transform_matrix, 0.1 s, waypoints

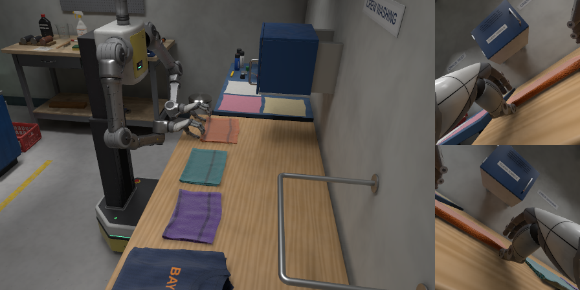R 445 -49 834, 80 0 -60, 60 -1 80, 34, tips 15 26 134, 25 76 136, 6 76 135, -12 76 132. L 445 168 834, 80 0 -60, -60 0 -80, 34, tips 14 -25 134, 25 -76 135, 6 -76 135, -12 -76 131. Base. Camera 775 -1695 1749, -12 85 -51, 99 14 1
right matrix: 0.004 0.600 0.800 0.445 1.000 -0.006 0.000 -0.049 0.005 0.800 -0.600 0.834; gripper: 0.034; thumb: 0.015 0.026 0.134; index: 0.025 0.076 0.136; middle: 0.006 0.076 0.135; ring: -0.012 0.076 0.132
left matrix: 0.000 -0.604 0.797 0.445 -1.000 0.002 0.001 0.168 -0.002 -0.797 -0.604 0.834; gripper: 0.034; thumb: 0.014 -0.025 0.134; index: 0.025 -0.076 0.135; middle: 0.006 -0.076 0.135; ring: -0.012 -0.076 0.131
base: 0.000 0.000 0.000

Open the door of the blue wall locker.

right matrix: 0.003 0.607 0.795 0.430 1.000 -0.005 -0.001 -0.050 0.003 0.795 -0.607 0.846; thumb: 0.014 0.026 0.134; middle: 0.007 0.076 0.135
left matrix: 0.000 -0.603 0.797 0.431 -1.000 0.002 0.001 0.167 -0.003 -0.797 -0.603 0.846; thumb: 0.014 -0.026 0.134; ring: -0.012 -0.077 0.131
base: 0.001 0.001 0.000
